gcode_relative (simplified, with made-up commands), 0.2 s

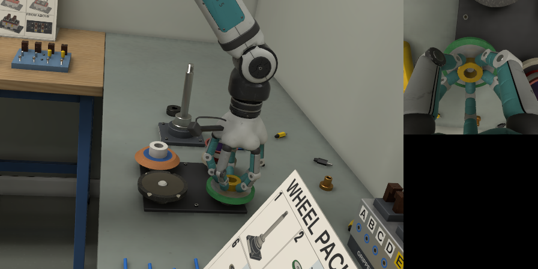R 615 -235 881, 0 0 -100, 91 42 0, 34, tips 0 -26 146, 23 -8 147, 15 20 147, -15 20 147, -25 -8 146. Base. Camera 45 -884 1384, 53 73 -43, 84 -53 14

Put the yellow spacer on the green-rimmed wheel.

G91 G1 X0.0 Y-0.3 Z0.5 A0.0 B0.0 C0.0 S35.0
M100 (thumb) 0.0 -3.1 1.0
M100 (index) 4.3 -1.1 1.6
M100 (middle) 2.7 3.6 1.6
M100 (ring) -2.7 3.7 1.6
M100 (little) -4.0 -1.0 1.5
